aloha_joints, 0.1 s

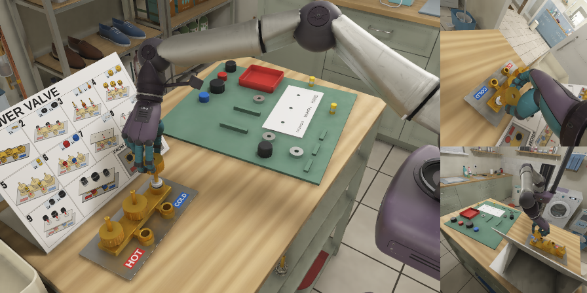R joints 6 71 50 47 -11 75 -92, 631 238 981, 0 0 -100, -38 92 0, 39, tips 14 20 124, 23 73 125, 5 74 125, -10 43 56, -22 42 51. Torso joints 742. Base. Camera 115 682 1577, 45 -62 -64, -81 -59 0
[0.098, 1.246, 0.881, 0.824, -0.184, 1.310, -1.606, 0.41, 0.014, 0.020, 0.124, 0.023, 0.073, 0.125, 0.005, 0.074, 0.125, -0.010, 0.043, 0.056, -0.022, 0.042, 0.051, 0.742, 0.000, 0.000, 0.000]

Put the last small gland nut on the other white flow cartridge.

[0.098, 1.281, 0.871, 0.833, -0.191, 1.275, -1.626, 0.25, 0.016, 0.054, 0.112, 0.021, 0.054, 0.120, 0.005, 0.055, 0.119, -0.010, 0.043, 0.056, -0.021, 0.041, 0.052, 0.742, 0.000, 0.000, -0.001]
